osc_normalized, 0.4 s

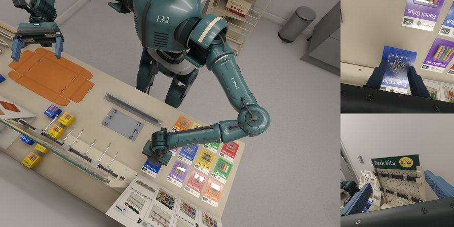R 483 -149 411, 65 76 1, 76 -65 1, 110. L 447 320 82, 16 5 -99, -21 98 1, 45. Base. Camera 542 391 878, -36 -19 -91, -63 77 9

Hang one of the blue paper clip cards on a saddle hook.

[0.000, 0.000, 0.000, 0.000, 0.000, 0.000, -1.00, 0.047, -0.088, 0.194, 0.099, -0.421, -0.001, 0.35, 0.000, 0.000, 0.000]
